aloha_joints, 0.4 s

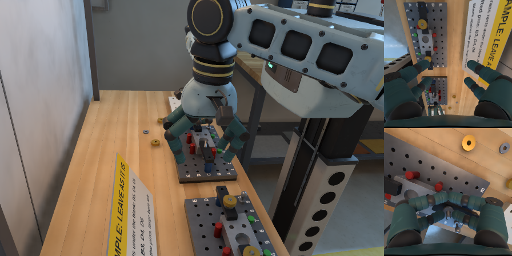R joints 70 47 -90 135 -118 86 -25, 331 -101 73, 13 6 -99, 40 -91 0, 0, tips 19 -7 109, 19 7 109, -19 14 109, -19 -13 109. L joints 122 73 -108 117 -76 97 44, 403 300 251, 0 0 -100, 100 -1 0, 64, tips 19 40 124, 19 -39 124, -19 -40 124, -19 40 124. Torso joints 738. Base. Camera 513 667 516, -20 -84 -50, -98 18 9
[2.133, 1.268, -1.880, 2.050, -1.322, 1.699, 0.761, 0.57, 0.019, 0.040, 0.124, 0.019, -0.039, 0.124, -0.019, -0.040, 0.124, -0.019, 0.040, 0.124, 1.221, 0.818, -1.573, 2.359, -2.052, 1.500, -0.438, 0.00, 0.019, -0.007, 0.109, 0.019, 0.007, 0.109, -0.019, 0.014, 0.109, -0.019, -0.013, 0.109, 0.738, 0.000, 0.000, 0.000]

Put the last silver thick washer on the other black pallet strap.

[2.133, 1.268, -1.880, 2.050, -1.322, 1.699, 0.761, 0.57, 0.019, 0.041, 0.124, 0.019, -0.039, 0.124, -0.019, -0.039, 0.123, -0.019, 0.040, 0.124, 1.218, 0.819, -1.577, 2.357, -2.057, 1.496, -0.441, 0.22, 0.019, -0.021, 0.110, 0.019, 0.019, 0.109, -0.019, 0.020, 0.109, -0.019, -0.019, 0.109, 0.738, 0.000, 0.000, 0.000]
